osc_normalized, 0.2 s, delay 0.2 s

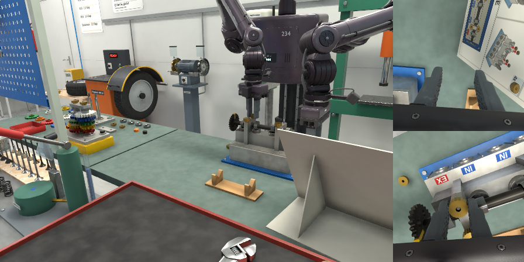R 335 -5 1045, 0 0 -100, 29 96 0, 24. L 522 279 1039, 0 0 -100, 100 -1 0, 42. Base. Camera 1321 495 1360, -74 -59 -32, -61 79 -5

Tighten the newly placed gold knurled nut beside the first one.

[-0.001, -0.002, 0.000, -0.002, -0.001, -0.693, 1.00, 0.000, 0.000, 0.000, 0.000, 0.000, 0.000, 0.24, 0.000, 0.000, 0.000]
